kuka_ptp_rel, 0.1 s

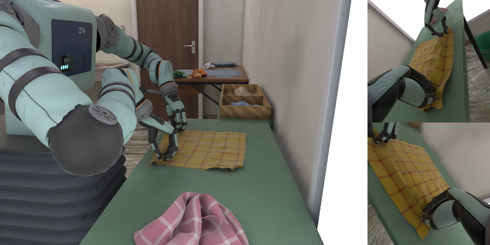R joints 60 37 -76 136 65 -123 131, 332 -38 15, -5 -1 -100, 97 23 -5, 0, tips 12 35 103, 17 47 105, 3 48 104. L joints 24 72 -44 143 55 -62 48, 332 171 16, 2 -3 -100, -70 71 -4, 1, tips 12 -33 103, 18 -46 105, 4 -47 104. Torso joints 223. Base. Camera 489 -668 297, -15 95 -29, 99 15 -1

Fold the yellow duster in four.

R: GRIP(15.7)
R: SET_thumb({thumb_x 0.1, thumb_y -3.4, thumb_z 0.2})
R: SET_index({index_x 0.0, index_y 3.4, index_z -0.1})
R: SET_middle({middle_x 0.0, middle_y 2.1, middle_z 0.1})
L: PTP_REL {A1 -0.11, A2 0.14, A3 0.04, A4 0.00, A5 -0.04, A6 0.01, A7 0.07}
L: GRIP(15.3)
L: SET_thumb({thumb_x 0.9, thumb_y 2.1, thumb_z 1.2})
L: SET_index({index_x -0.3, index_y -3.0, index_z 1.1})
L: SET_middle({middle_x 0.0, middle_y -1.7, middle_z 0.5})
